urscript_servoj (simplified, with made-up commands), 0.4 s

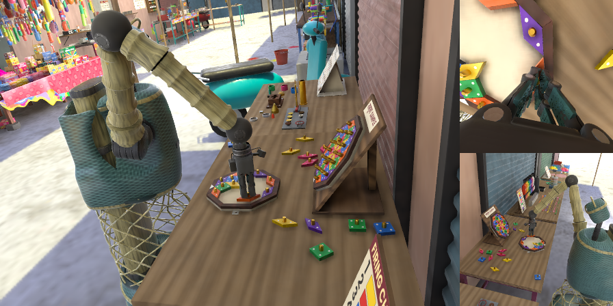R joints 167 26 -16 126 -34 -39 -6, 530 -450 60, -1 0 -100, 20 -98 0, 6. Torso joints 460. Base. Camera 621 -1534 707, -11 91 -41, 99 5 -15
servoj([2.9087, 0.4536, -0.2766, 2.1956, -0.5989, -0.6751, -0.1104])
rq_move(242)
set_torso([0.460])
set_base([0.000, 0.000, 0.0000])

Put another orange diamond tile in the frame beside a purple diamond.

servoj([2.8883, 0.4564, -0.2825, 2.1982, -0.6069, -0.6500, -0.1091])
rq_move(255)
set_base([0.000, 0.000, -0.0004])
